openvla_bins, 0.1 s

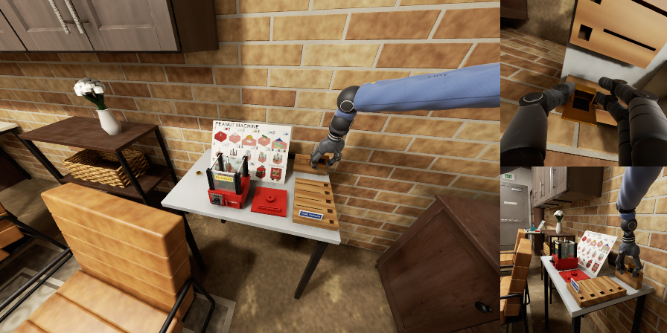R 376 -11 863, 4 64 76, -100 3 3, 36, tips 0 -26 180, 15 36 178, -15 29 180. Base. Head 4 37. Camera 585, -1 -80 -60

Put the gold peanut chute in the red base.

129 127 127 128 128 128 35 128 128 128 128 128 128 128 128 128 128 128 128 128 128
